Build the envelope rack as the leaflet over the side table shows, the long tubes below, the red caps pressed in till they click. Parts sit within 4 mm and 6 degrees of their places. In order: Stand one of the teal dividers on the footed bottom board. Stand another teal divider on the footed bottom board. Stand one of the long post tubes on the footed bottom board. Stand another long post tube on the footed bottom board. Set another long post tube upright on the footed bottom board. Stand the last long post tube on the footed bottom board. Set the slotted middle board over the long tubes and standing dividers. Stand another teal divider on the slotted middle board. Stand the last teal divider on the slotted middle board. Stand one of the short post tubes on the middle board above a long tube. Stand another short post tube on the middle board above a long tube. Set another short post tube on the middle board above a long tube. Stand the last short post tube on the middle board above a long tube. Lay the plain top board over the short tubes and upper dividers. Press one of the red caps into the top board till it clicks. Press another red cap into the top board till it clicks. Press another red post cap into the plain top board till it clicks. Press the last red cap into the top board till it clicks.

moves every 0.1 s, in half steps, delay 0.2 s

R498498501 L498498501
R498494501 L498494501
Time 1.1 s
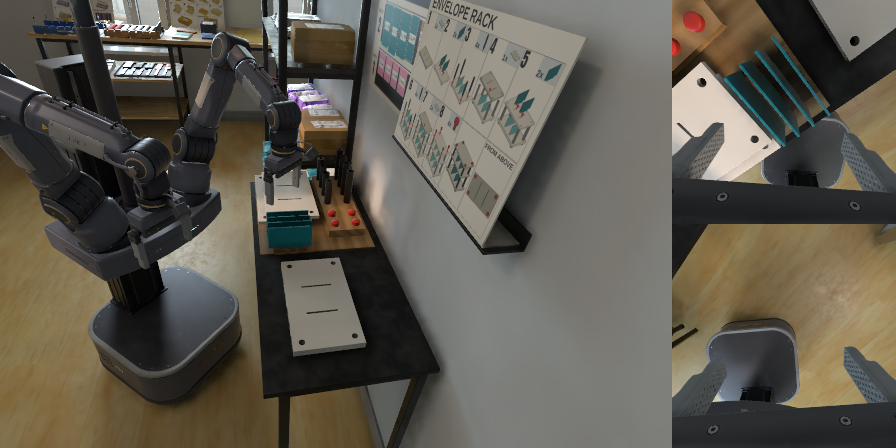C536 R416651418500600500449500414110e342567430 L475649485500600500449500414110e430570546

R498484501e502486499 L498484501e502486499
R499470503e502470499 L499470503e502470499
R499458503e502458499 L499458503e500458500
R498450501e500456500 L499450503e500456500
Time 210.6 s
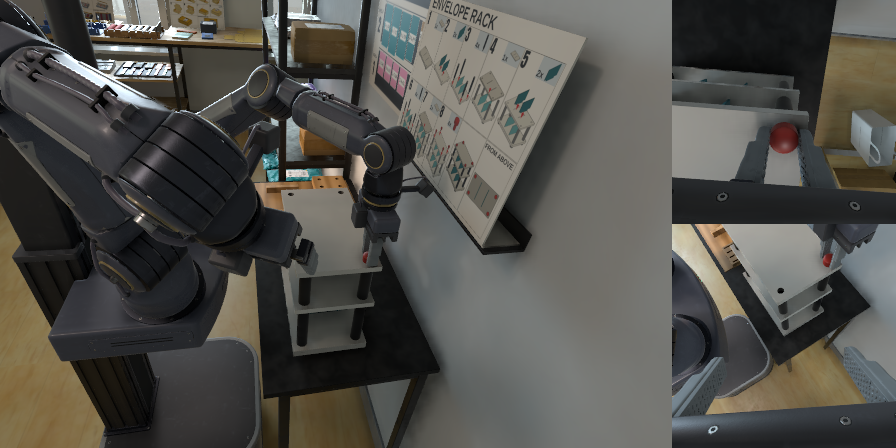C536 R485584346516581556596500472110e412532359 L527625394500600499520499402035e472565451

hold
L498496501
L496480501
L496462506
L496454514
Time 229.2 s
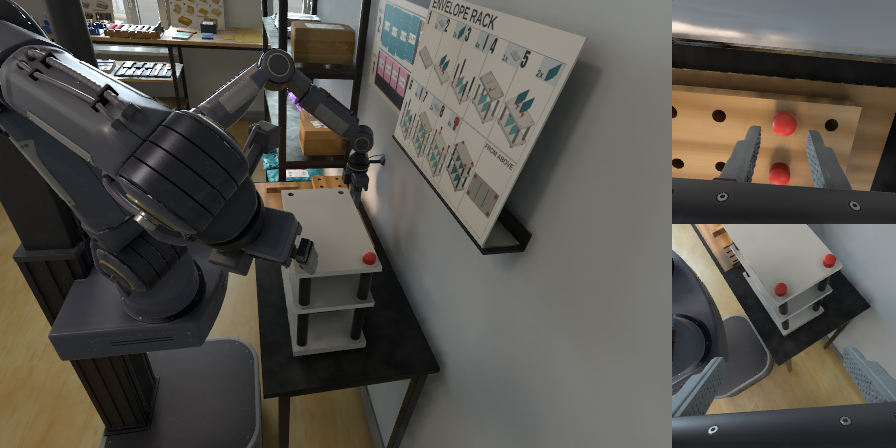C536 R485584346516581556596500472110e412532359 L529675519500600500521500402043e464574524

L498534501
L498518501
L497506499
hold
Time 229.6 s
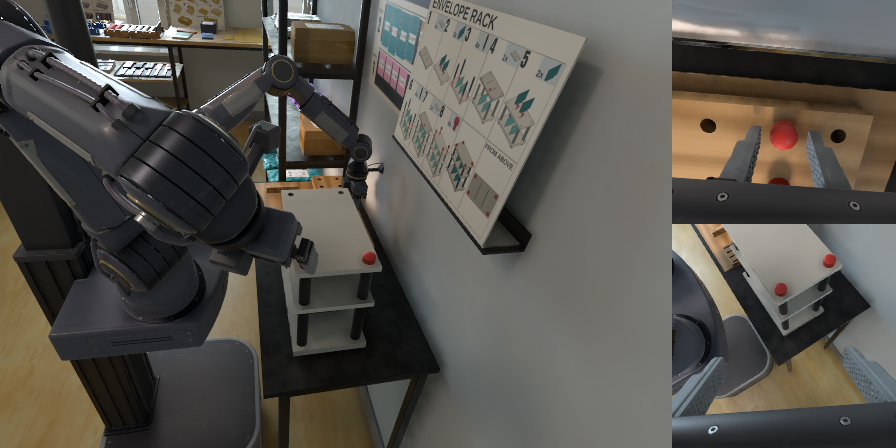C536 R485584346516581556596500472110e412532359 L529684519500600500521500402043e467578524

hold
L500498500499500498460
L498498501499500498460
L498498501500500500460
hold
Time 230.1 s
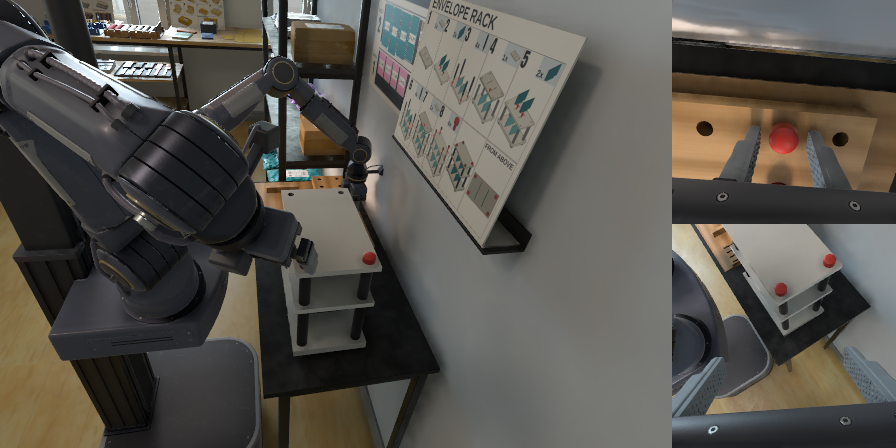C536 R485584346516581556596500472110e412532359 L529684519500600500521500402043e466578524

L499498498500500500462
hold
L498494501
L498478501
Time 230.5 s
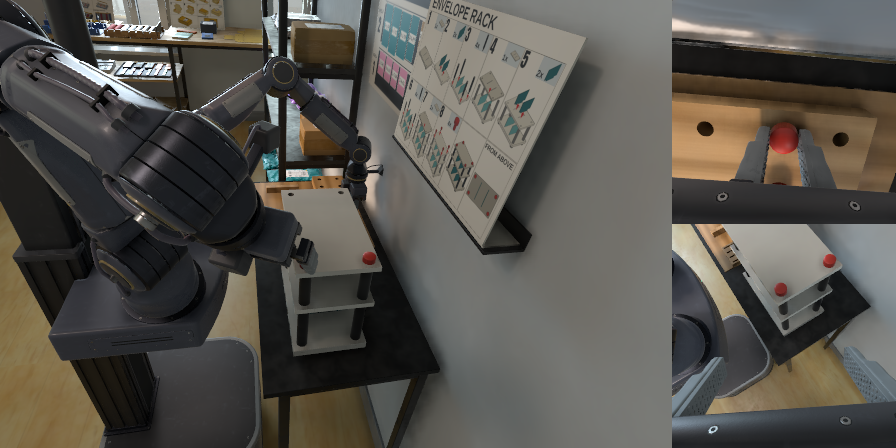C536 R485584346516581556596500472110e412532359 L529684519500600500521500402026e467578524

L498456501
L497430499
L497408497
L496396487e468450491
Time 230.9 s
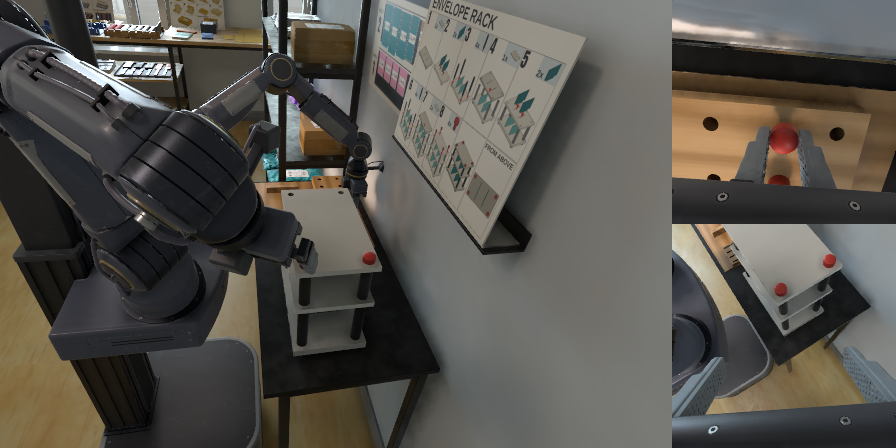C536 R485584346516581556596500472110e412532359 L529678519500600500521500402026e464573524

L492398475e469452487
L487406452e472450478
L482418432e476452472
L479424421e478456469
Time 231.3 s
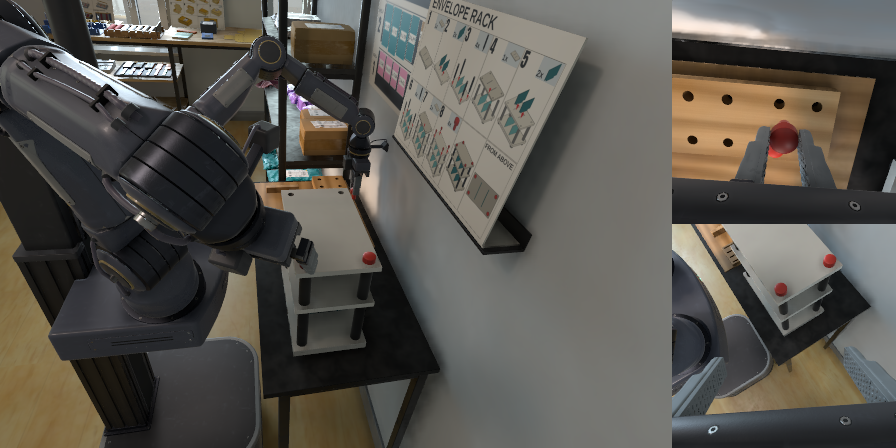C536 R485584346516581556596500472110e412532359 L528659517501600500521500402026e458564522

L479426421
L479428421
L478428419
L479428421
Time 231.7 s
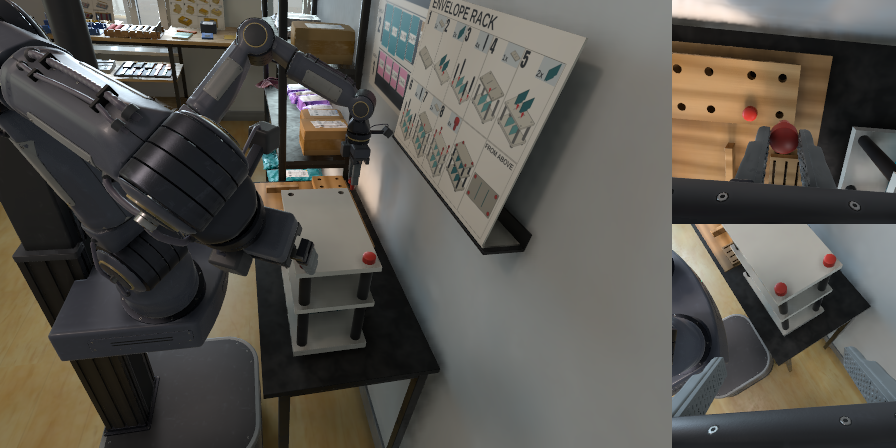C536 R485584346516581556596500472110e412532359 L525642501500600500521500402026e453554516

L478426419
L479428421
L479428421
L478430419
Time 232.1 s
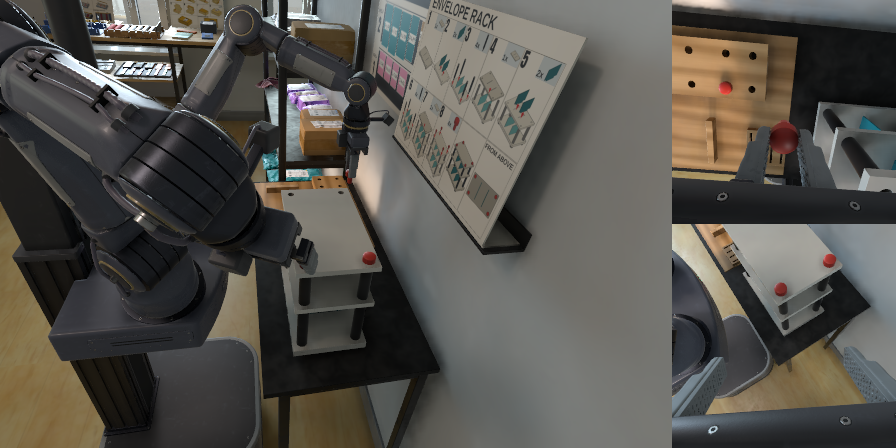C536 R485584346516581556596500472110e412532359 L520626483500600500521500402026e449547509

L479434423
L482448430
L485466446
L488496462
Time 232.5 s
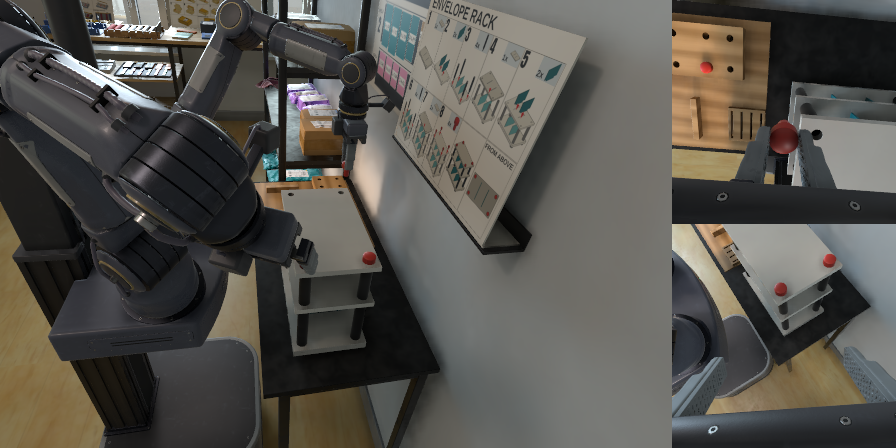C536 R485584346516581556596500472110e412532359 L516612466500600500521500402026e447543502

L492522475
L496536487
L497534497e511508507
L496520501
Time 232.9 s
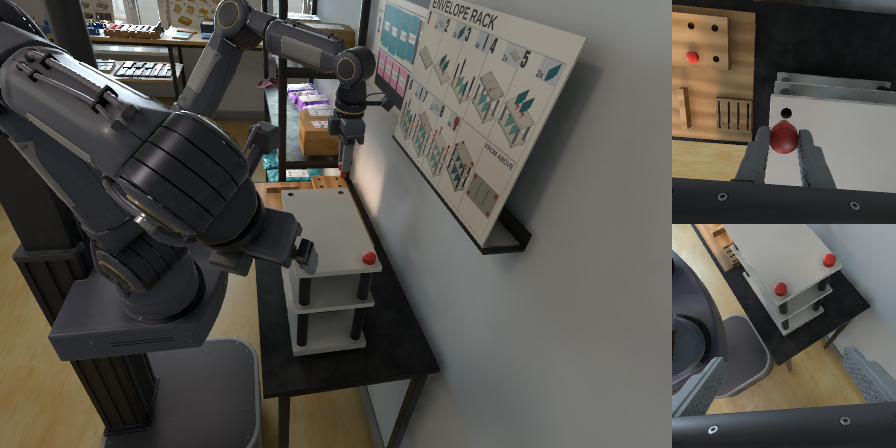C536 R485584346516581556596500472110e412532359 L514611457500600500521500402026e448543498

hold
hold
hold
hold
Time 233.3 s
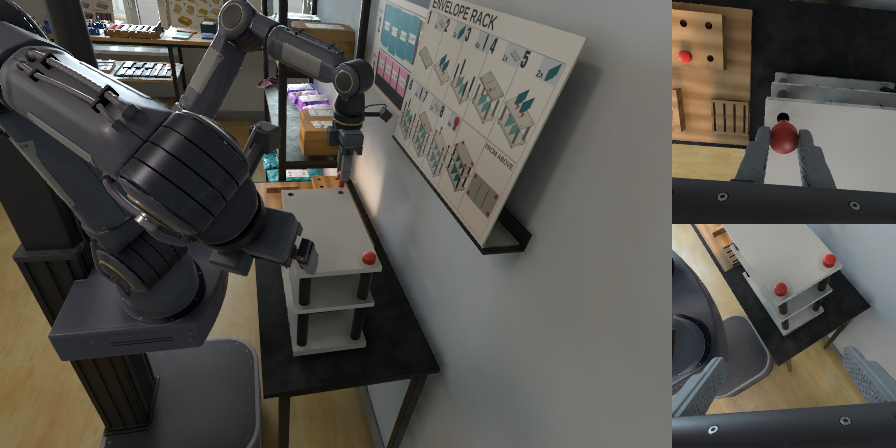C536 R485584346516581556596500472110e412532359 L514615456500600500521500402026e449544499

hold
L499500503
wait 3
L497512503
L497526503
L498528501
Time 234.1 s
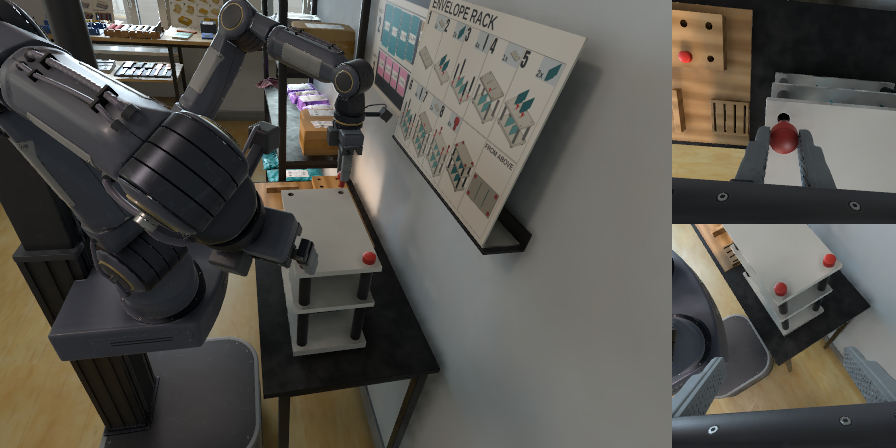C536 R485584346516581556596500472110e412532359 L514616457500600500521500402026e449544499

L498520501
hold
hold
hold
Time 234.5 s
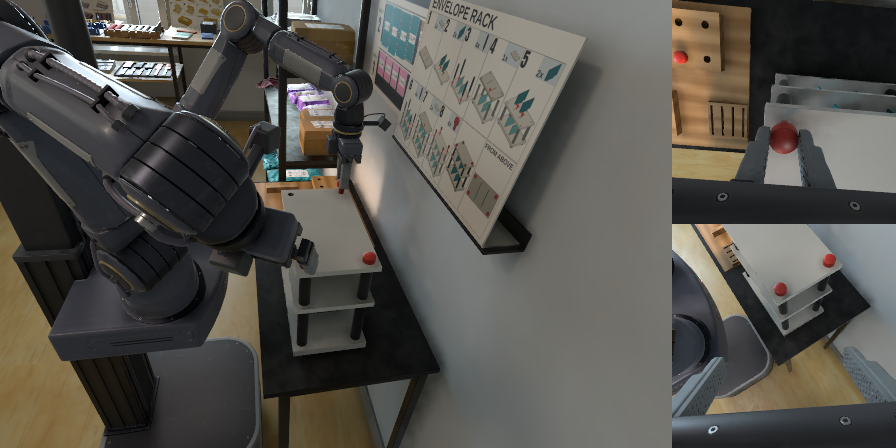C536 R485584346516581556596500472110e412532359 L514620457500600500521500402026e450544500

L498506501
L498514501
L498520501
L498520501
L496520501
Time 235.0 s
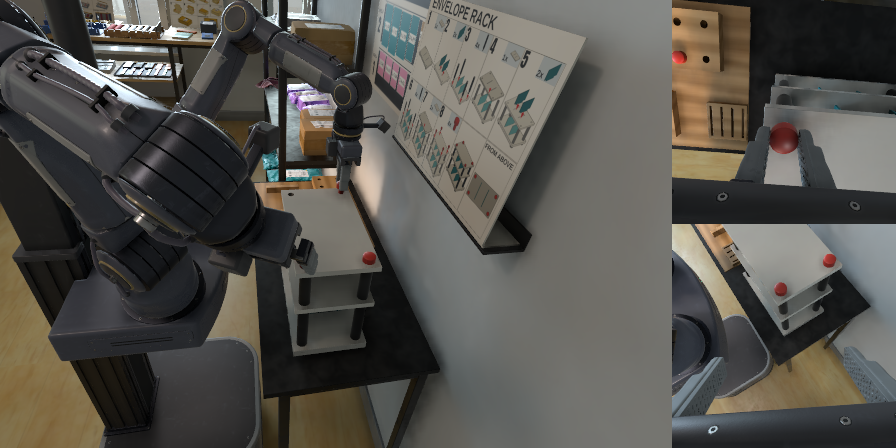C536 R485584346516581556596500472110e412532359 L514622457500600500521500402026e451545500

L496518501
L498520501
L498526501
L496530501
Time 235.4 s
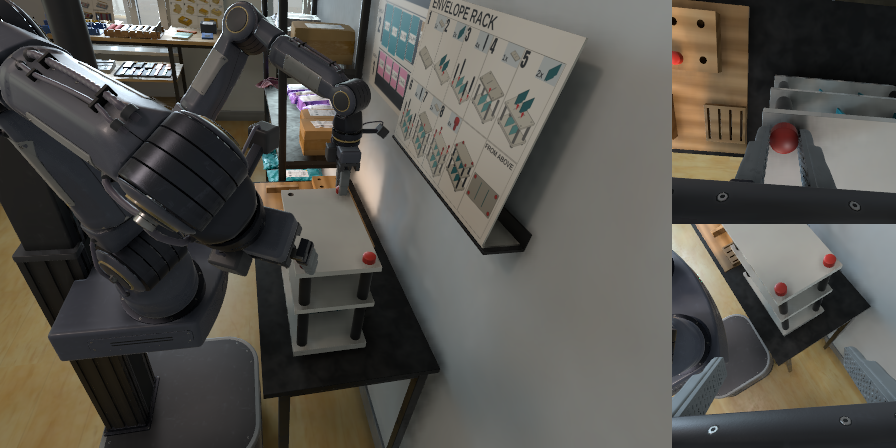C536 R485584346516581556596500472110e412532359 L514625457501600500521500402026e451545500

L497532503
hold
hold
hold
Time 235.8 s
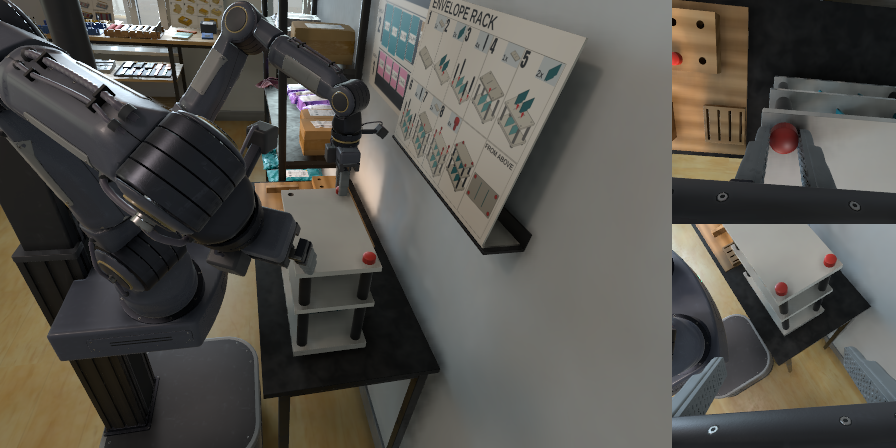C536 R484584346516581556596500472110e412532359 L514625457502600500521499402026e451545500

L497528503
L497520503
L497512503
L498502501
L496494501
L496492501
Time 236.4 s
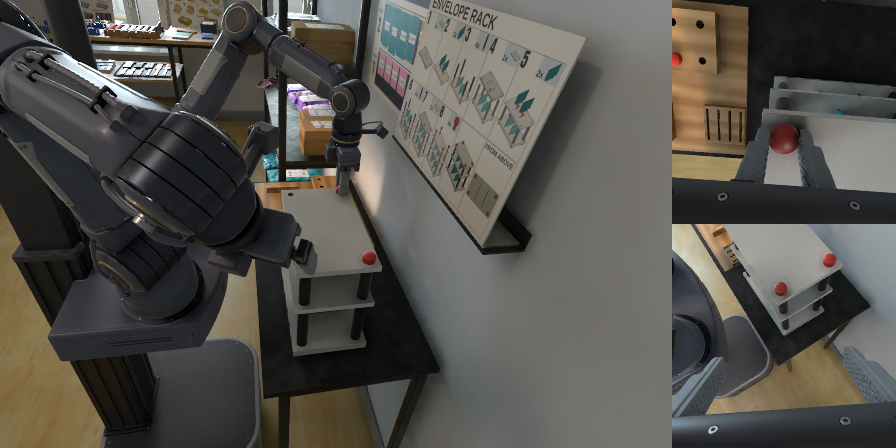C536 R485584346516581556596500472110e412532359 L514625457501600500521500402026e451545500

L496492501501500502500
hold
hold
L498502501500500500517
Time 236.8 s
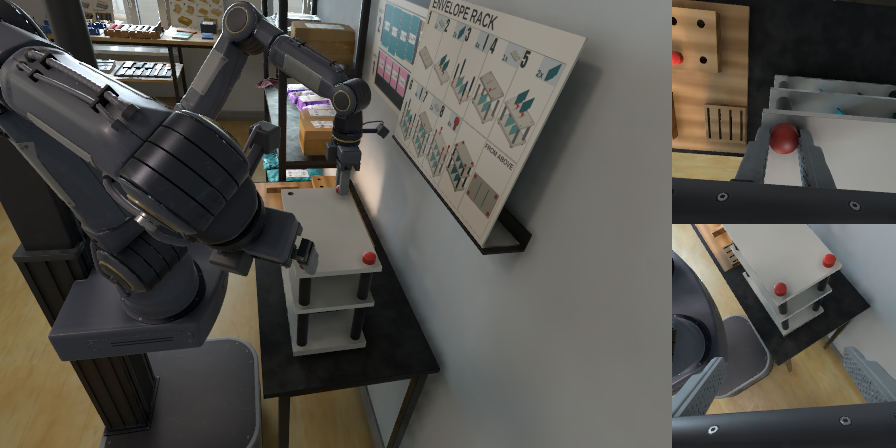C536 R485584346516581556596500472110e412532359 L514625457500600500521500402026e451545500

L498504501
L497504503
hold
hold
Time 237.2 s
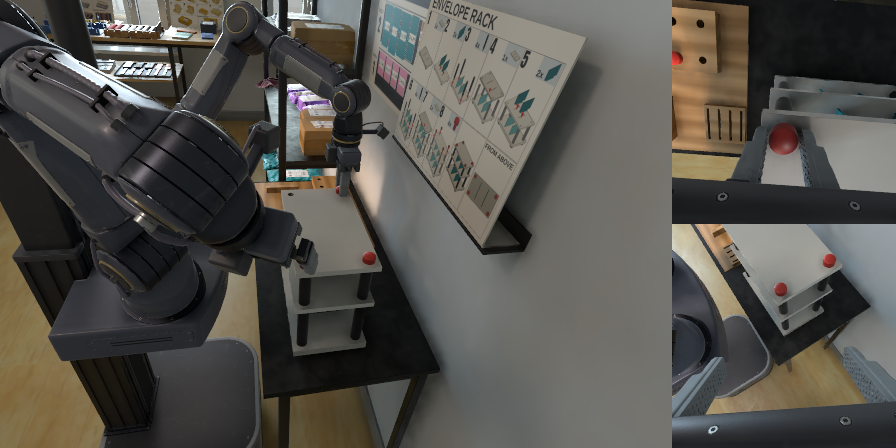C536 R485584346516581556596500472110e412532359 L514625457500600500521500402043e451545500

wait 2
L498496501
L498478501
L498460501
L497448509
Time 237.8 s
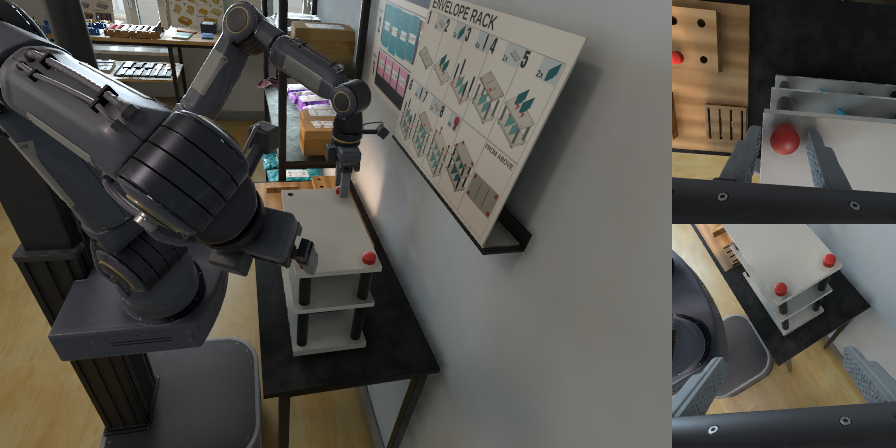C536 R485584346516581556596500472110e412532359 L514624457500600500521500402043e451545499

L496448520
L496468539
L498490558
L497512575
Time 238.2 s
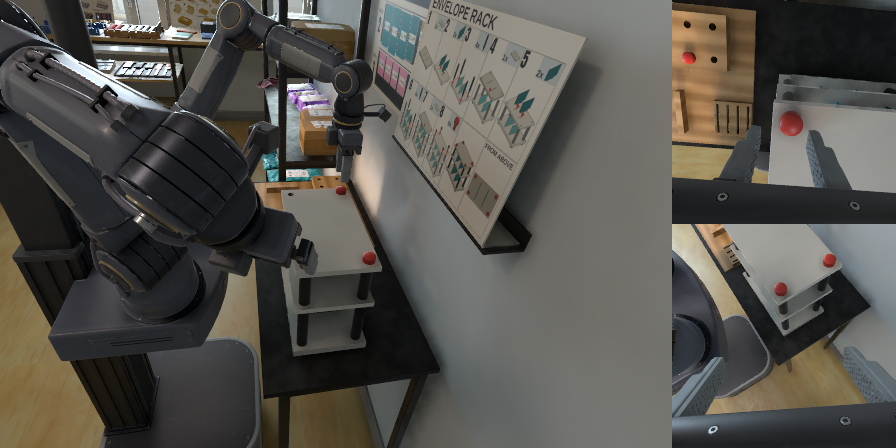C536 R485584346516581556596500472110e412532359 L513615460500600500520500402043e448543500

L494528586
L494552580e488510535
L495572571
L496584566
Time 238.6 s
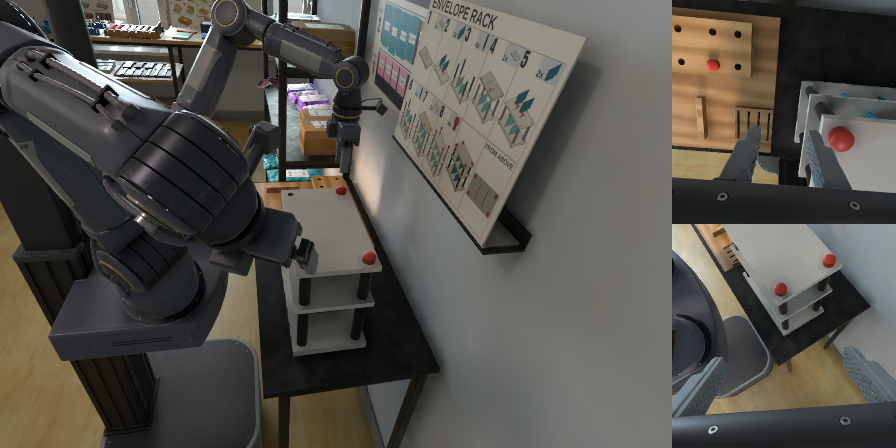C536 R485584346516581556596500472110e412532359 L513619476500600500521500402043e443543505

L494586567
L494584565
L496584566
L496584566
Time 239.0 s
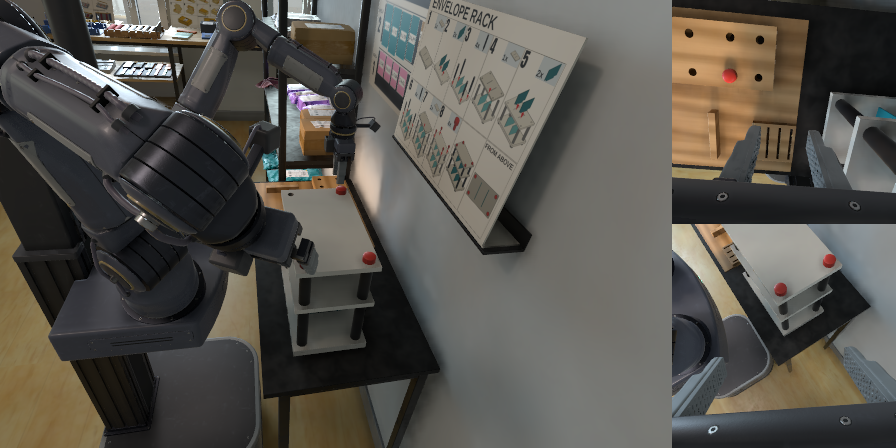C536 R485584346516581556596500472110e412532359 L513637490500600500520500402043e444546512

L496586566
L496586566
L496582564
L496576554e521542533
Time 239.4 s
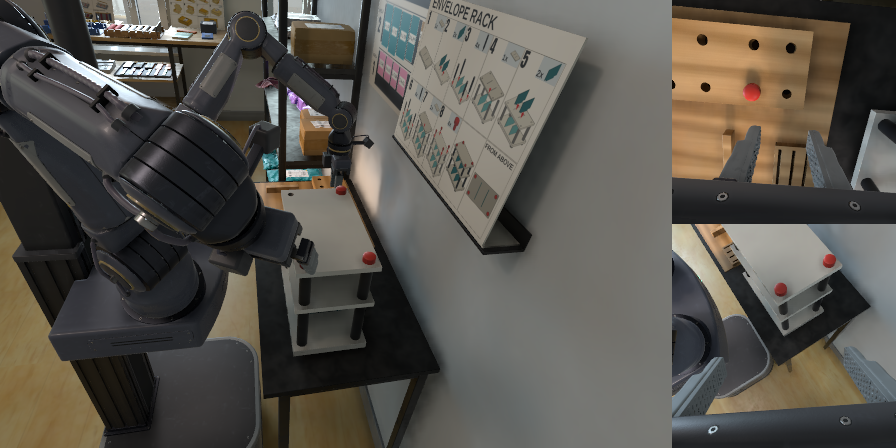C536 R485584346516581556596500472110e412532359 L512658506500600500521500402043e449554519

L497570543
L498554526
L497538511
L499518503
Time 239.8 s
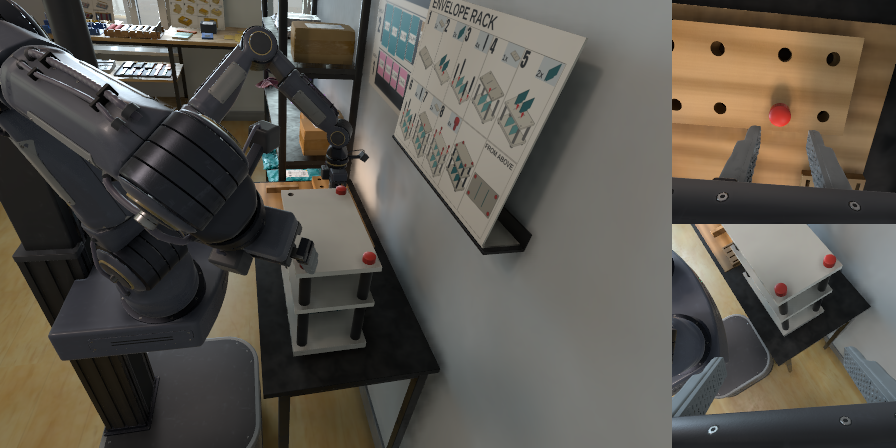C536 R485584346516581556596500472110e412532359 L512672515500600500520500402043e453561524

hold
hold
hold
hold
hold
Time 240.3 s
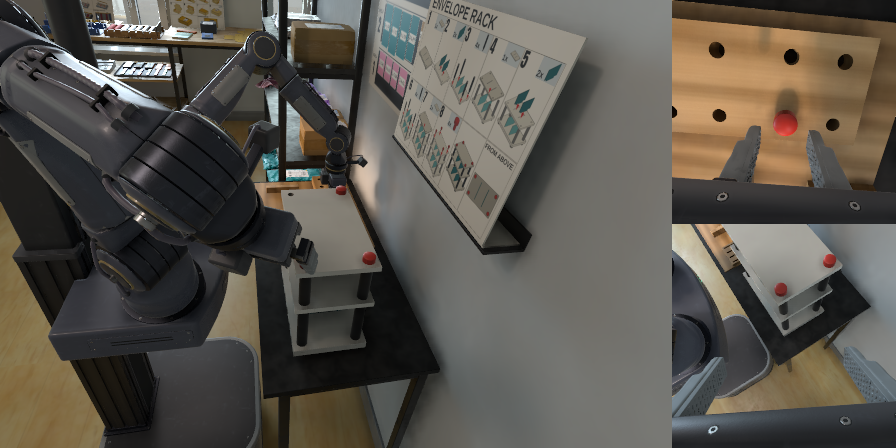C536 R485584346516581556596500472110e412532359 L512675516500600500521500402043e455564525

L499498498
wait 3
L497518499
L497536499
L498540501
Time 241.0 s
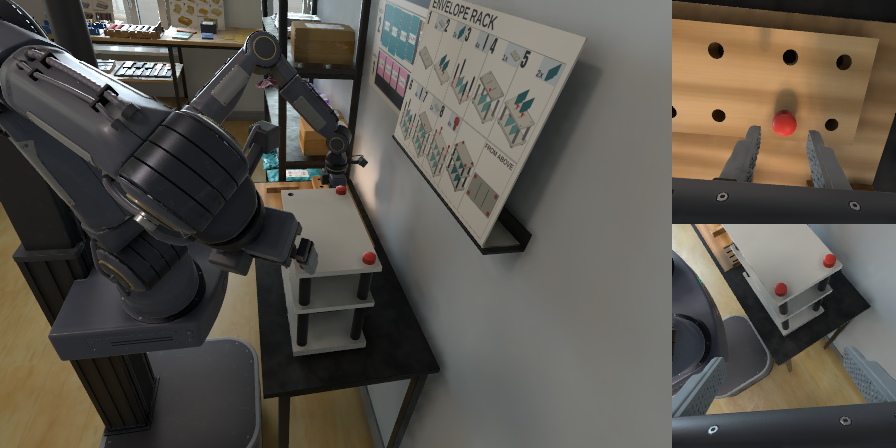C536 R485584346516581556596500472110e412532359 L512675516500600500521500402043e455564525

L500532500
L498520501
hold
hold
